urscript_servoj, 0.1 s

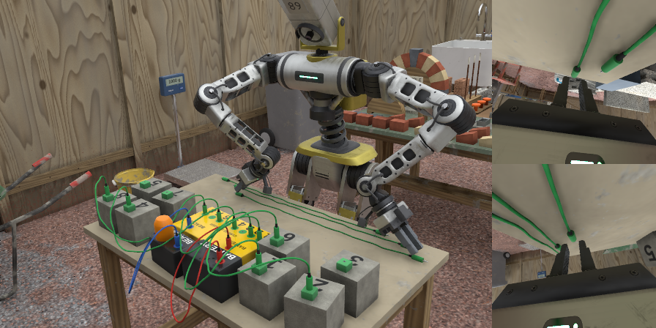R joints 81 9 -136 109 78 -93 19, 267 -196 37, 1 -71 -71, 100 1 0, 20. L joints 71 71 -125 116 34 -89 -20, 262 475 37, -1 71 -71, -100 -1 0, 20. Torso joints 441. Base. Camera 1355 965 724, -65 -67 -35, -70 71 -5
servoj([1.4169, 0.1521, -2.3651, 1.9052, 1.3532, -1.6239, 0.3280]) # right
rq_move(208) # right
servoj([1.2420, 1.2433, -2.1890, 2.0188, 0.5947, -1.5571, -0.3562]) # left
rq_move(208) # left
set_torso([0.441])
set_base([0.000, 0.000, 0.0000])

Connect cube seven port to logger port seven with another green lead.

servoj([1.3473, 0.1780, -2.3485, 1.8626, 1.2887, -1.6466, 0.3107]) # right
servoj([1.1516, 1.2224, -2.1303, 1.9639, 0.5697, -1.5276, -0.3513]) # left
set_base([0.000, 0.000, 0.0004])
